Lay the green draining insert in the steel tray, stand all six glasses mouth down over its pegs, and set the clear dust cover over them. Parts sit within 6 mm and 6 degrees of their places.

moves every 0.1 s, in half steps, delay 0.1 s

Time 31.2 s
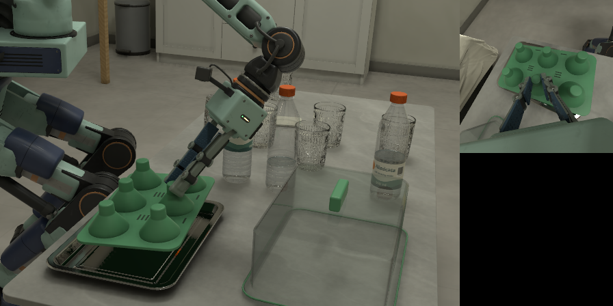C521 R481610490439577482473501596024e460520550

R495504494
R498500496500502500500
hold
R500500500
hold
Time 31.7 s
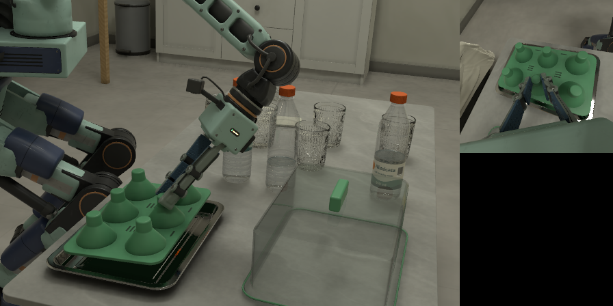C521 R480611488439578483475502597024e459521550

hold
hold
R501502502500500504500
R501510502499498507500
R504528503497498508500
R505542502497498508500
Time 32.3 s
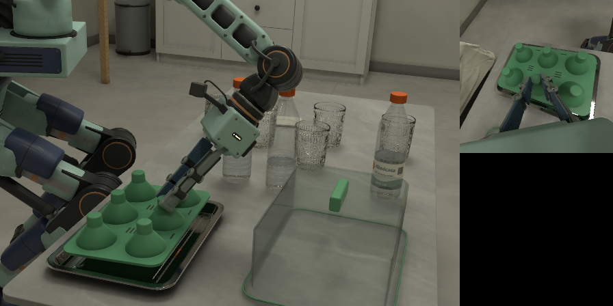C521 R480613488437576482474501597024e460524550

R504548505499500507500
R501538502
R500522500
R500508500
R501506502
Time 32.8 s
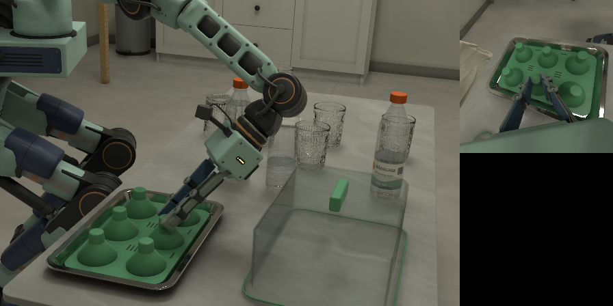C521 R480622489434573482474501597024e463538552

hold
hold
R500506500500498500513
R500504500
R500500500
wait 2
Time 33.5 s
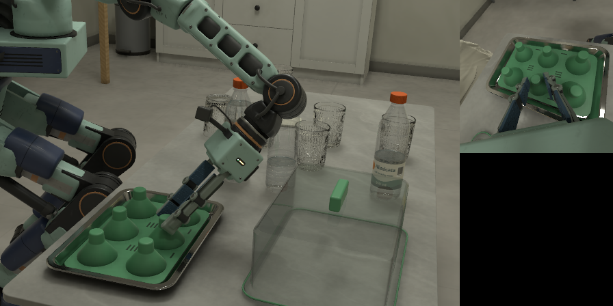C521 R480622489434573481474501596037e463537552

R501500502499500498516
R501498502
R503492501
R508480503501502497500
R515462504502502495500
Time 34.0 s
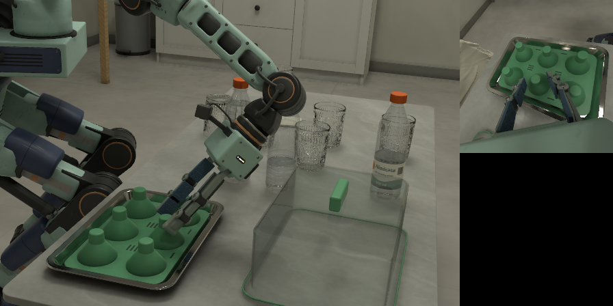C521 R481621489435573481474502596053e463534552

R523444507503502492500e496458497
R534434515504502489500e491450495
R545428530504502485503e495434503
R554426545505502482505
R565424558506502480500
